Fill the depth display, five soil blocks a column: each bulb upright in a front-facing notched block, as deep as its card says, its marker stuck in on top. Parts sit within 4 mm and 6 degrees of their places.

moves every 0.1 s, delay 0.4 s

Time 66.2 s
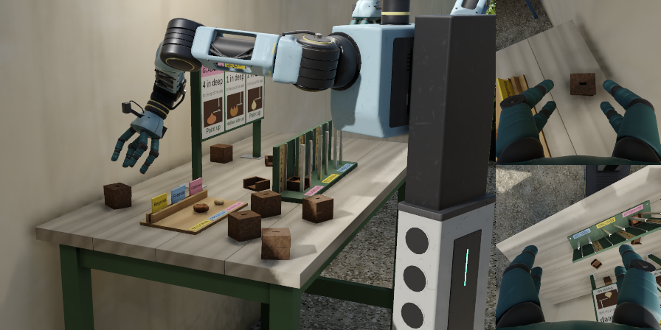C514 R584533734500600500424500435112t519434631i519566631m481566631r481434631e656486706 L425602658457582463437502578070t519543631i519457631m481457631r481543631e468525611

L500509499
L500505499
L501503499
hold
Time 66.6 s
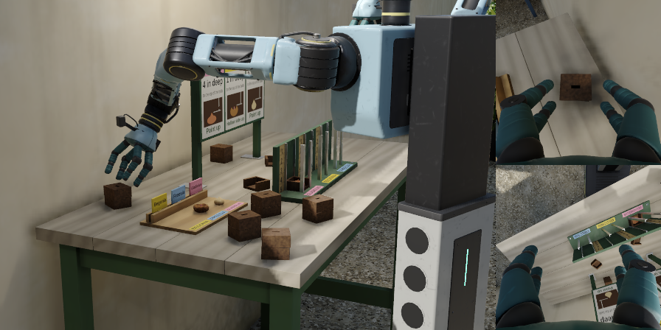C514 R585533734500600500424500435112t519434631i519566631m481566631r481434631e656486706 L422607659456582463437501577070t519543631i519457631m481457631r481543631e468529613

hold
hold
L502503497
L503508496500499500500
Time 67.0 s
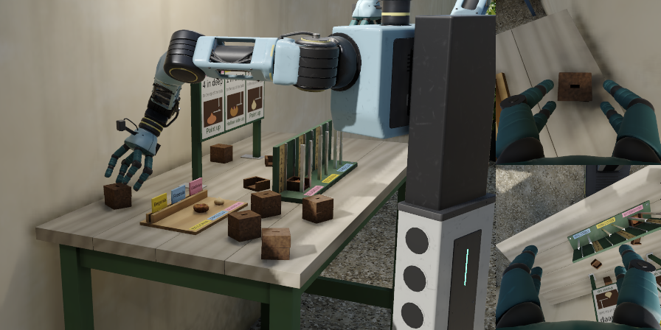C514 R585533734500600500424500435112t519434631i519566631m481566631r481434631e656486706 L422610659456582464437500577070t519543631i519457631m481457631r481543631e468530613

L503511495
L502512497
L501510498
L501508499
L501506499
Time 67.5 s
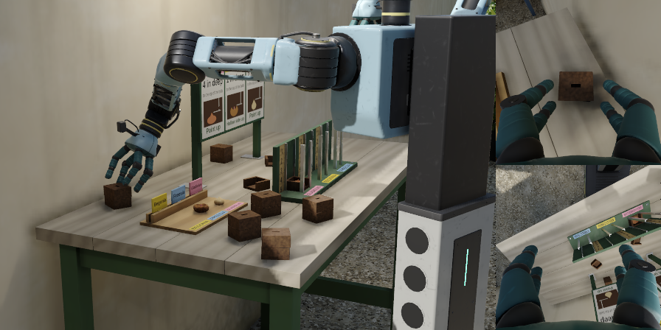C514 R585533734500600500424500435112t519434631i519566631m481566631r481434631e656486706 L423611658456582464437500577070t519543631i519457631m481457631r481543631e468530613

hold
L501502499e500507499
Le499509498
hold
